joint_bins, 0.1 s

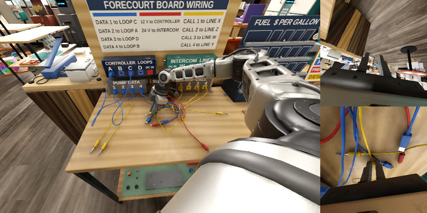R joints 81 64 -102 90 103 -55 -50, 469 -305 25, 12 33 -93, -94 35 0, 12. L joints 69 84 -56 129 68 -73 47, 445 329 242, 65 0 -76, 0 100 0, 27. Torso joints 443. Base. Head -40 43. Camera 104 -53 472, 56 -47 -68, -64 -77 0

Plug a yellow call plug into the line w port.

131 133 130 131 128 125 131 1 128 128 128 128 128 128 128 62 128 128 128 128 128 128
